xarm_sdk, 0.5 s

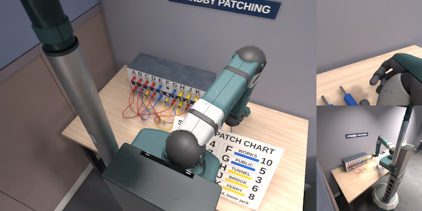R 602 -103 30, 49 35 -80, 61 -79 4, 19, tips 17 23 107, 17 70 108, 6 44 75. Base. Camera -233 -90 963, 56 33 -76, 46 -89 -5
arm.set_servo_cartesian([602.5, -103.3, 30.0, 177.3, -37.1, 39.5])
arm.set_gripper_position(168)
arm.move_thumb(16.9, 22.9, 106.6)
arm.move_index(17.1, 70.2, 107.6)
arm.move_middle(5.9, 43.6, 74.6)
base.move(0.0, 0.0, 0.0)

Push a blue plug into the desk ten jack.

arm.set_servo_cartesian([616.0, -81.7, -4.0, 177.4, -37.1, 42.0])
arm.set_gripper_position(171)
arm.move_thumb(17.0, 22.6, 106.7)
arm.move_index(17.1, 70.3, 107.7)
arm.move_middle(6.0, 43.6, 74.7)
base.move(0.2, 0.0, 0.0)
